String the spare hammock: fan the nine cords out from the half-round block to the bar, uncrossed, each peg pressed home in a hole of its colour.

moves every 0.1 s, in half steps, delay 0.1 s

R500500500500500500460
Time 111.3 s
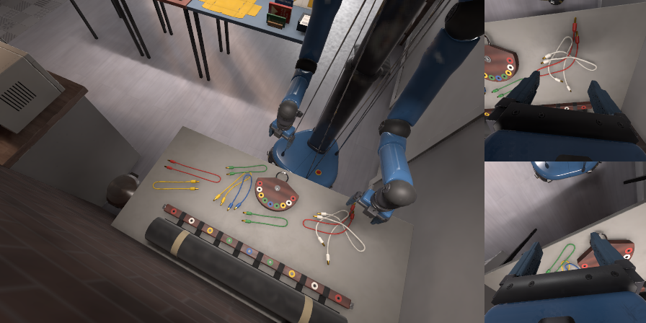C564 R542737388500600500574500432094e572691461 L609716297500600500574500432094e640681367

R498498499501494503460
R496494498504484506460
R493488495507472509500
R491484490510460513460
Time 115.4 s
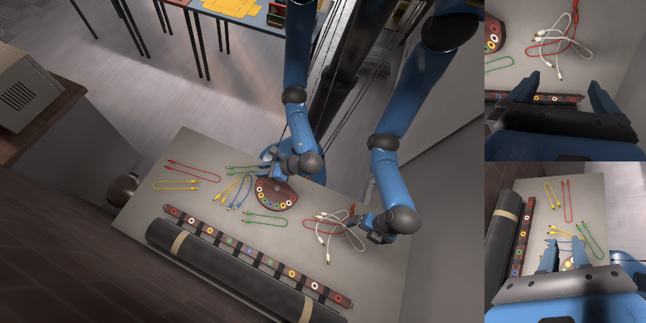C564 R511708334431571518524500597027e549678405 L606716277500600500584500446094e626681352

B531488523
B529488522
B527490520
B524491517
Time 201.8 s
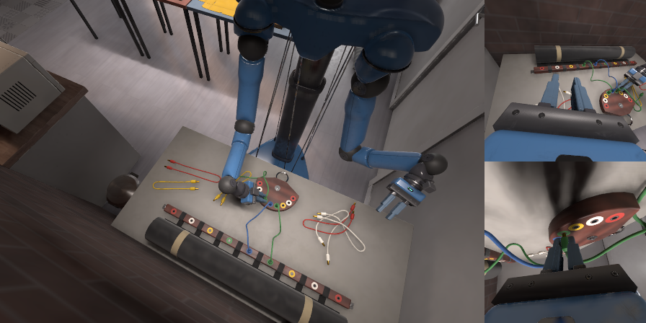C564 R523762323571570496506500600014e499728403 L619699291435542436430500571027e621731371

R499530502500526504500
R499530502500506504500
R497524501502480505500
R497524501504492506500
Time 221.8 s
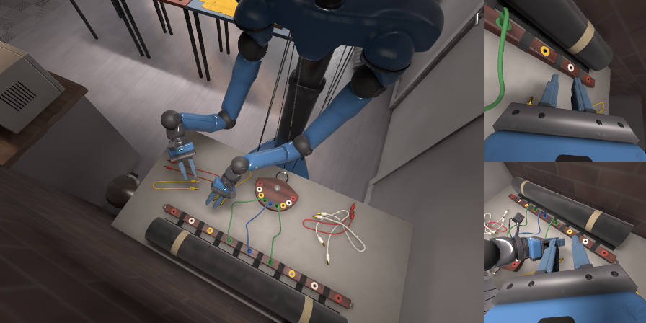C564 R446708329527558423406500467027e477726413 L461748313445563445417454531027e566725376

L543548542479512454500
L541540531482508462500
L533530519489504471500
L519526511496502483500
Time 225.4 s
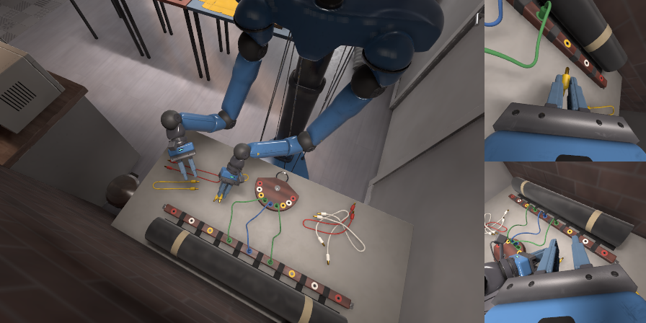C564 R446708329527558423406500467027e477726413 L472750323457562434414450509014e572729383

L520462500522470544500
L523466501522470544500
L525468502525470543500
L530472502527470544500
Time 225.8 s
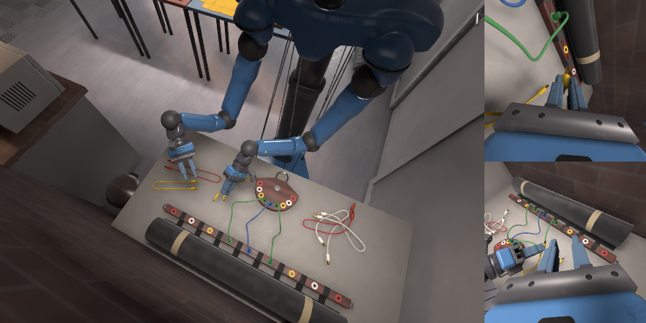C564 R446708329527558423406500467027e477726413 L477742323451557434437424480014e578731384

L530474502527470542500
L532476501527470542500
L534480502527470542500
L536486502528470540500
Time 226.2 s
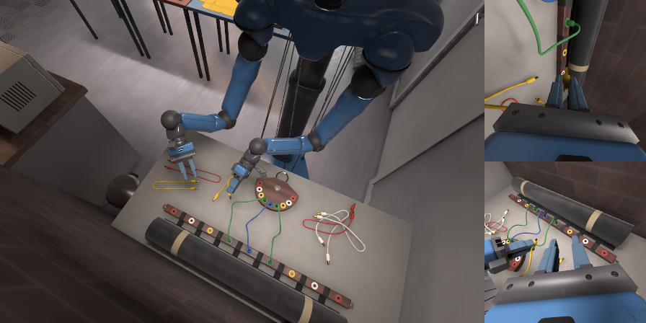C564 R446708329527558423406500467027e477726413 L483736324448555434472417452014e584733385

L538488503531470539500
L540492504531470539500
L542496503531470539500
L542502503534470538500
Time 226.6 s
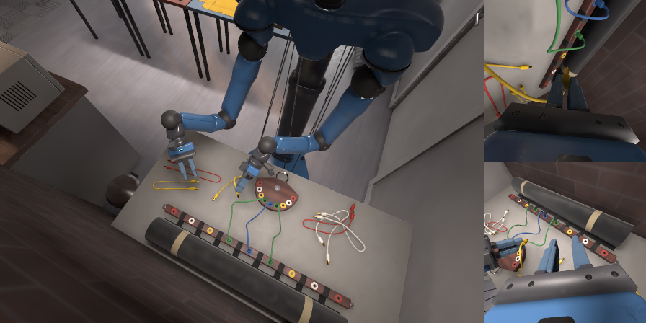C564 R446708329527558423406500467027e477726413 L492734325446554435510428432014e591734387

L544506504534468537500
L546512505535466535500
L546518505536466533500
L545526506537466531500
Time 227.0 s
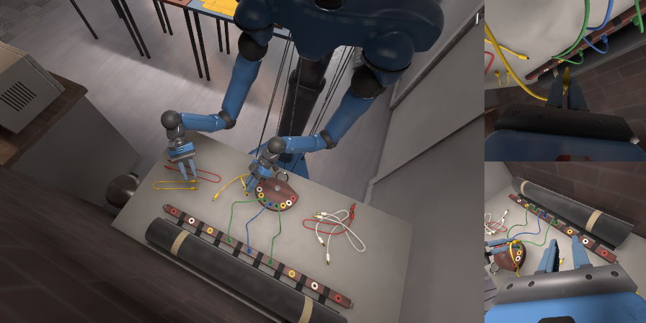C564 R446708329527558423406500467027e477726413 L502736325447556436545455423014e600735390

L547534507536466528500
L549546508536464527500
L547556512538464523500
L541558511531470513500
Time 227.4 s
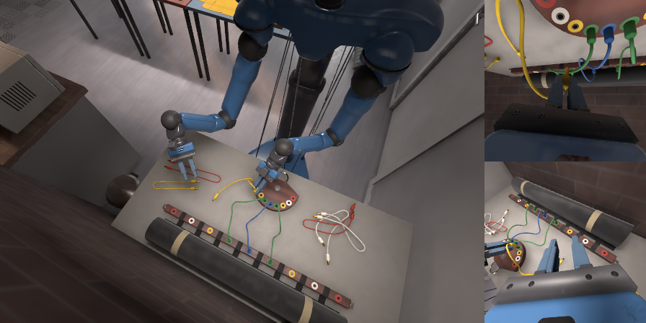C564 R446708329527558423406500467027e477726413 L512745327451563439572489431014e608735393

L533556510522478505500
L522544509513488499500
L513528506506498496500
L506516502
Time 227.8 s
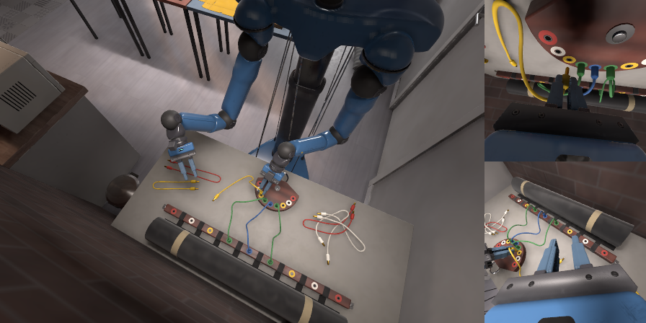C564 R446708329527558423406500467027e477726413 L519756329457570443581501441014e614735396

L502506501501500498500
L502502501
hold
hold
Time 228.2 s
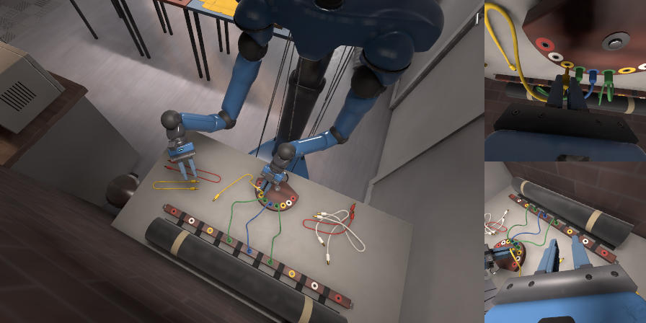C564 R446708329527558423406500467027e477726413 L519757329458571443581500441014e614735396

hold
L499502502
L498506504
L501510503
L502510501
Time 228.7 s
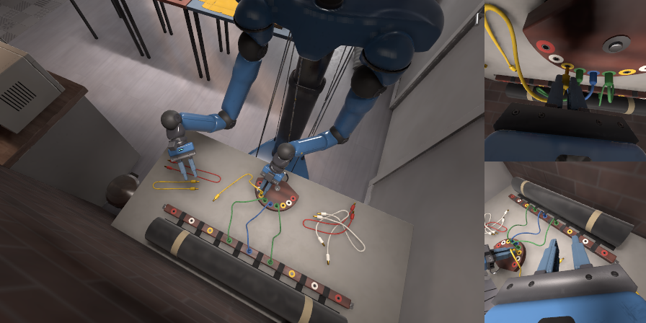C564 R446708329527558423406500467027e477726413 L519758330458571443581500441014e614735396

L500510500
L500508500
hold
hold
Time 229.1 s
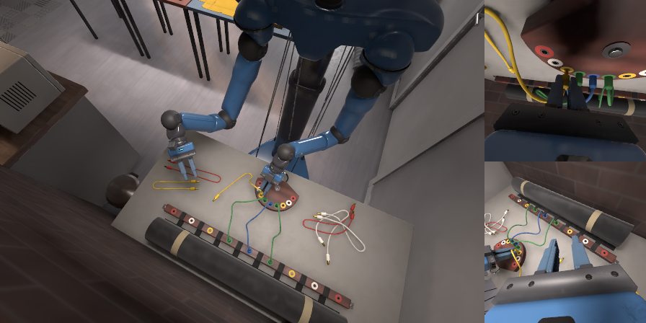C564 R446708329527558423406500467027e477726413 L519760330458571443581500441014e615734396

hold
L500514500500490500500
L499524502500484500500
L500530500503506499500
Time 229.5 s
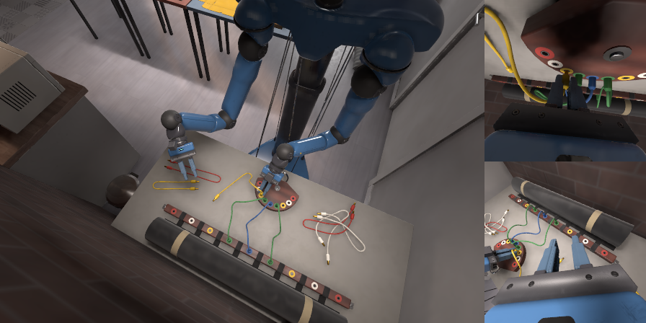C564 R446708330527558423406500467027e477726413 L519761330460570441583500445014e615734396

L500530500506526496500
L501532503506506496500
L501530503506480496500
L501526503507492494500
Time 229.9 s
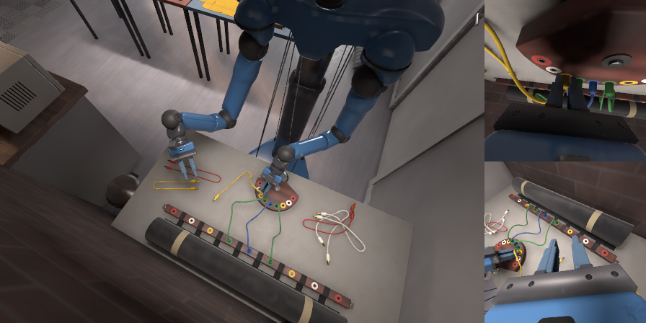C564 R446708330527558423406500467027e477726413 L519764330458569442581500442015e616734397

L501520503506514496500
L501510503503512497500
L501500503501500498500
L501498503
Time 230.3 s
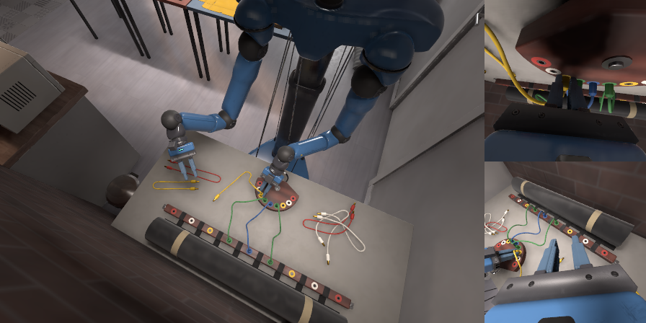C564 R446708329527558423406500467027e477726413 L519764330457570443580500440014e616734397

hold
hold
hold
L499496502
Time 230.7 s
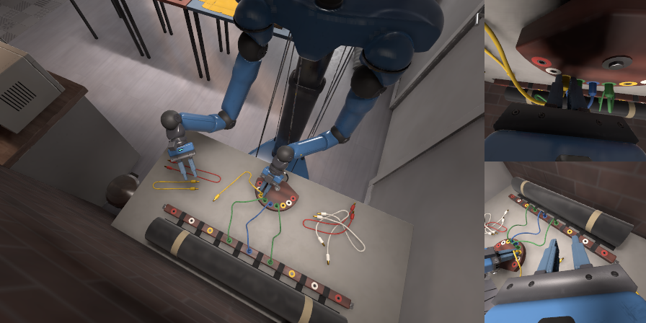C564 R446708329527558423406500467027e477726413 L519764330458570443580500441014e616734397

L499494502
hold
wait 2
L501492503500500500513
hold
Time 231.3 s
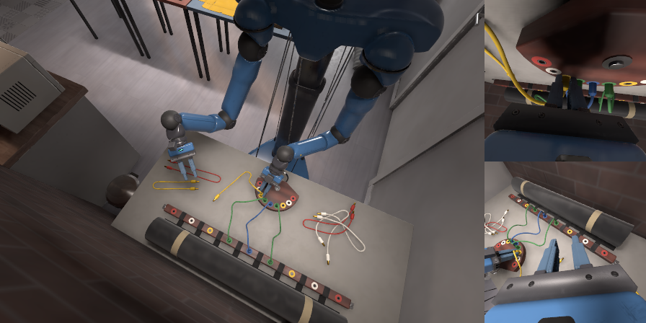C564 R446708329527558423406500467027e477726413 L519764330458571443580500441014e615734397

L501492503499500502500
hold
hold
hold
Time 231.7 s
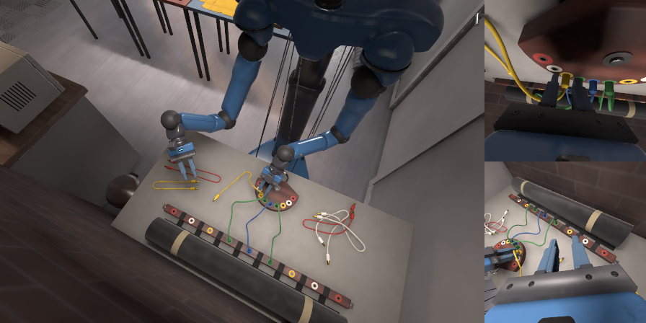C564 R446708329527558423406500467027e477726413 L519763330458571443580500441027e615734397

L506494507
L515480520
L529460539
L539444556
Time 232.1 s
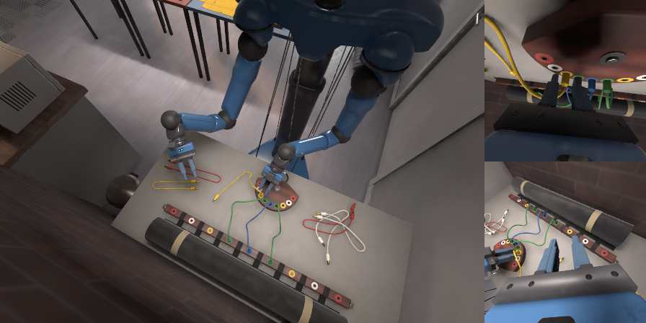C564 R446708329527558423406500467027e477726413 L521761332458571443580500441027e617734397

L517440551494510499500
L471450531481530498500
L432460510469542495500
L416466499463544495500
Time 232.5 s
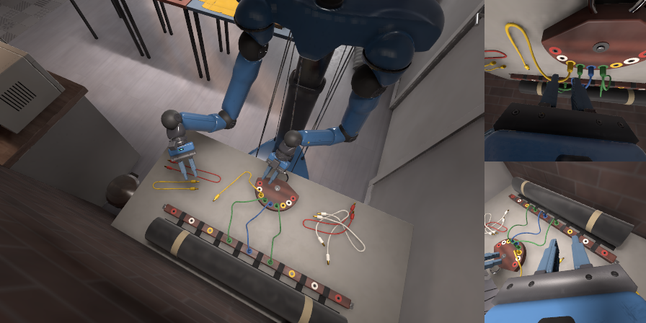C564 R446708330527558423406500467027e477726413 L523749342452567443574495433027e624733397

L415470496460544492500
L420472494458542491500
L424472494456538490500
L431476494454536487500
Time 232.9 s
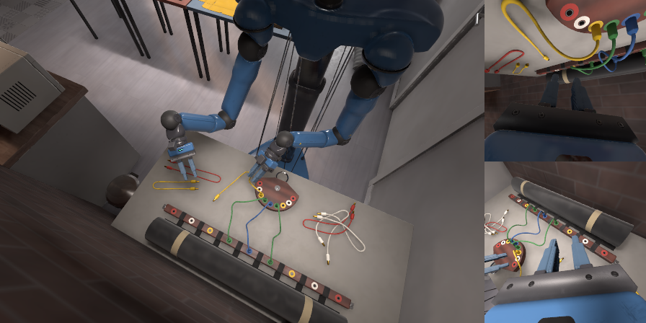C564 R446708329527558423406500467027e477726413 L504742341437553444547469418027e615735394

L435478494452536484500
L440482494453532482500
L444484493453530482500
L446488494452530479500
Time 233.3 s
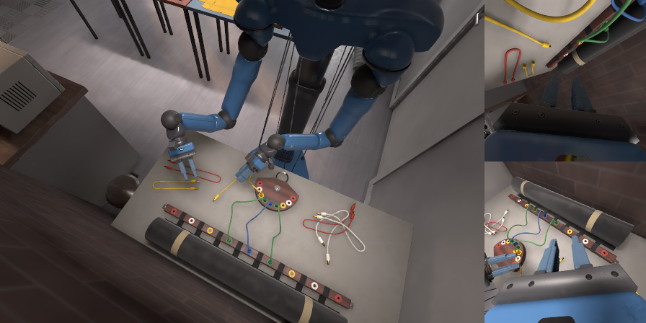C564 R446708329527558423406500467027e477726413 L489737339428541445520436426027e606735392

L451492492453526478500
L454496491453524473500
L456500492454524471500
L458504491454522469500
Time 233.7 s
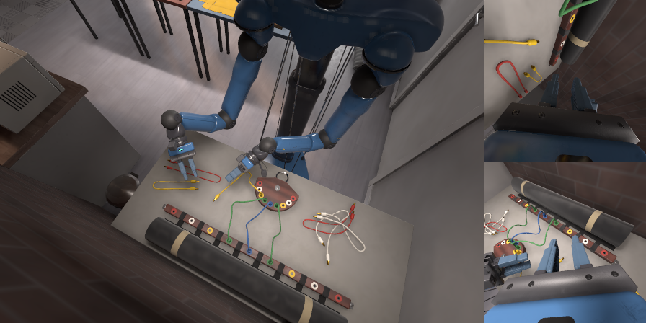C564 R446708329527558423406500467027e477726413 L478735338423535446493412452027e598735390

L461510490455522468500
L465514489457520464500
L471520487458520462500
L472522488460520461500
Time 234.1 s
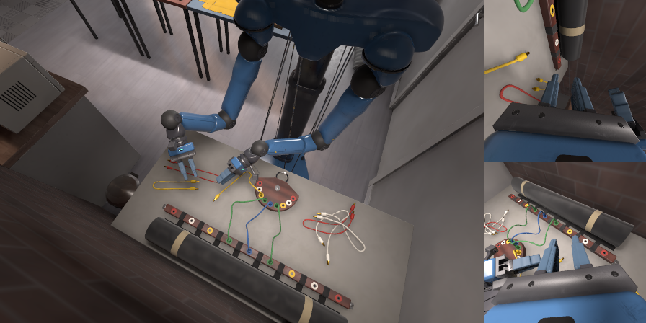C564 R446708329527558423406500467027e477726413 L469738335423536447465407487027e589734387

L477524488461518459500
L480528487464518456500
L484532487467520455500
L488534488468520453500
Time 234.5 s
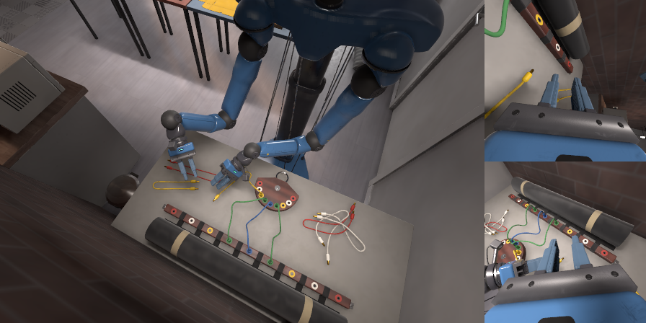C564 R446708329527558423406500467027e477726413 L464743332428544446438424520027e582732385

L491534490470520452500
L496534489473522451500
L499536491476524450500
L503538493478524451500
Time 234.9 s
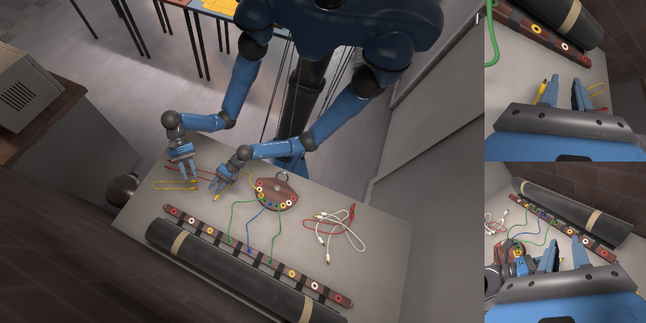C564 R446708329527558423406500467027e477726413 L462751330438556446422458546027e574730383

L507534494480522455500
L510530498486518461500
L511524500490514472500
L508522501496508483500
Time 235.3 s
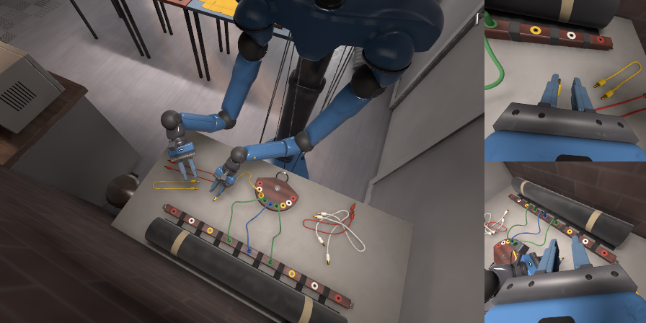C564 R446708329527558423406500467027e477726413 L463759328450568446422493563027e569727382

L506516501
L504508500501500498500
L502504501
hold
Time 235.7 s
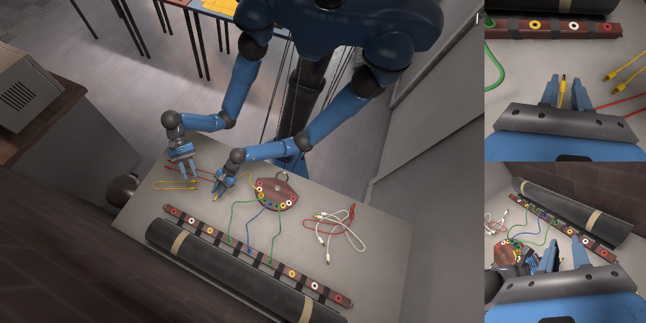C564 R446708329527558423406500467027e477726413 L464762329453571447425500566027e568727381

hold
hold
L502518501500496500500
L502536501500492500500
L500538500500494500500
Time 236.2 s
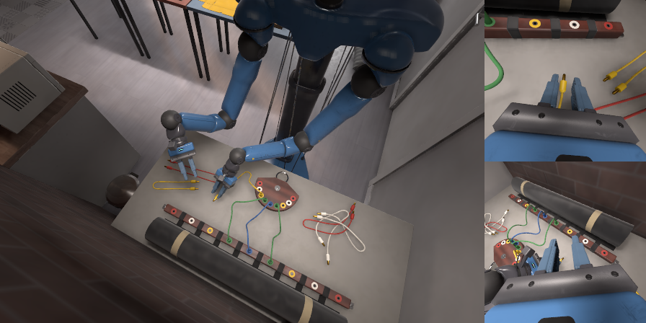C564 R446708329527558423406500467027e477726413 L464764329454571446424500565027e568727381

L500528500
L500518500
L502512501
hold
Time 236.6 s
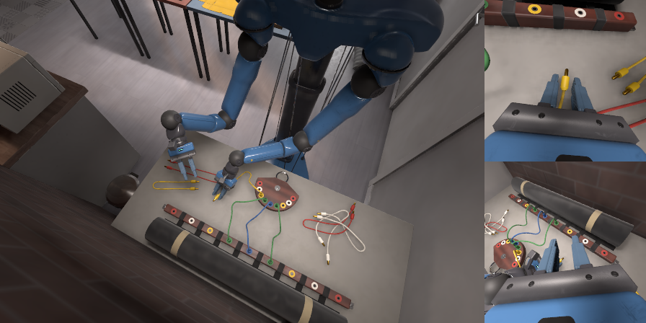C564 R446708329527558423406500467027e477726413 L464771329456571445422500563027e567727382

hold
hold
L500500500500500500473
hold
hold
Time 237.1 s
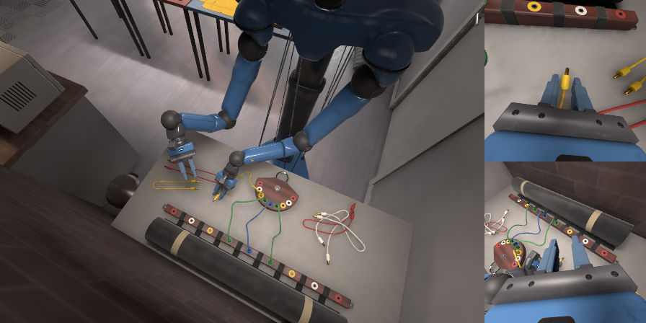C564 R446708329527558423406500467027e477726413 L464772329456571445422500563027e568727382

hold
hold
hold
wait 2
L501478498504496502500
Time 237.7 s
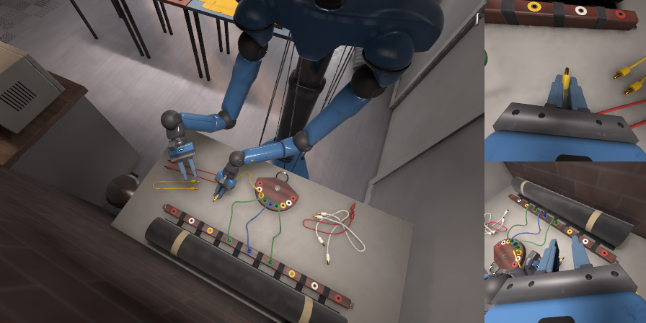C564 R446708329527558423406500467027e477726413 L464772329456571445422500563014e568727382

L500458496509490504500
L498456488519480511500
L500462480530470517500
L500468474537462520500
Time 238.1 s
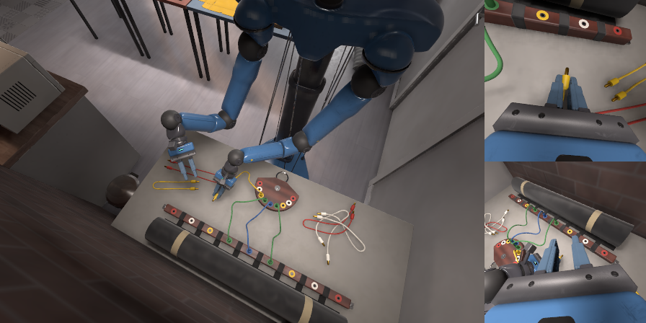C564 R446708330527558423406500467027e477726413 L464764327457574448416489553014e566726381

L499472471540458519500
L498478469541458520500
L498480464541458522500
L498482464541460522500
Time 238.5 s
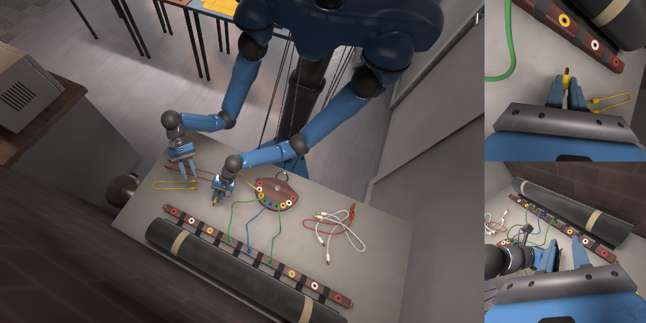C564 R446708329527558423406500467027e477726413 L464759320460582459408463517014e561723375

L499484462539460521500
L497484462539458521500
L495486461541458522500
L496486459541458522500
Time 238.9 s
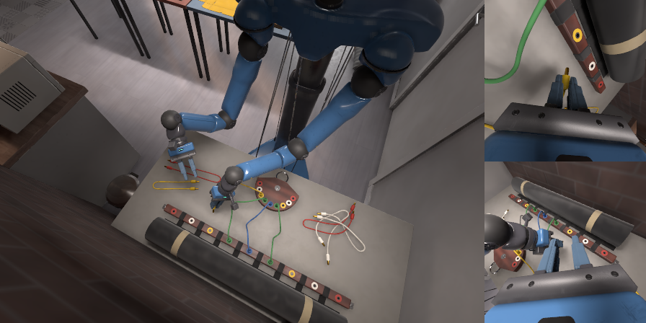C564 R446708329527558423406500467027e477726413 L463755312457586472417450475014e558719367

L496486459541458522500
L495488461541460522500
L495490461539460521500
L495490461539458521500
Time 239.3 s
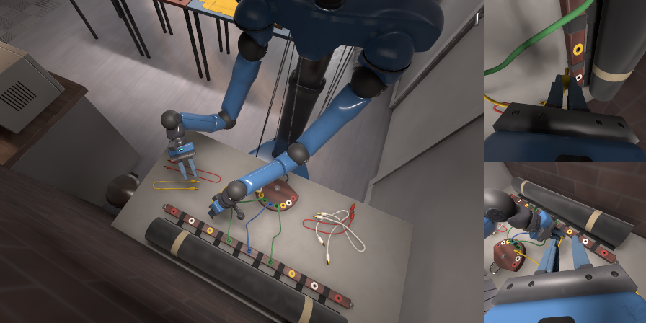C564 R446708329527558423406500467027e477726413 L462753303450585484440452436014e556714359

L495492461541458520500
L494494463541458522500
L495498465541458522500
L495502467541460522500
